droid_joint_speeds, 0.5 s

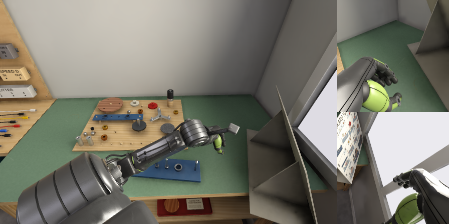R joints 101 56 -57 121 -93 101 -128, 405 -209 383, 0 -1 -100, 98 18 0, 96, tips 15 -12 123, 21 106 124, 4 106 125, -13 107 122, -28 104 102. L joints 10 36 -9 126 19 -82 72, 483 263 103, 31 -36 -88, -80 -60 -4, 22, tips 16 -31 122, 21 -66 124, 4 -71 124, -12 -74 122, -28 -76 109. Torso joints 463. Base. Head 52 38. Camera 75 68 594, 48 62 -62, 79 -62 0

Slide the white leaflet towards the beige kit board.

[0.00, 0.00, 0.00, 0.00, 0.00, 0.00, 0.00, 0.00, 0.000, 0.000, 0.000, 0.000, 0.000, 0.000, 0.000, 0.000, 0.000, 0.000, 0.000, 0.000, 0.000, 0.000, 0.000, 0.04, -0.28, -0.36, -0.07, -0.35, 0.14, 0.03, 0.60, -0.002, 0.017, 0.004, 0.000, -0.010, 0.001, 0.000, -0.005, 0.003, 0.000, 0.000, 0.000, 0.000, 0.000, 0.000, 0.000, 0.000, 0.000, 0.000, 0.00, 0.00]
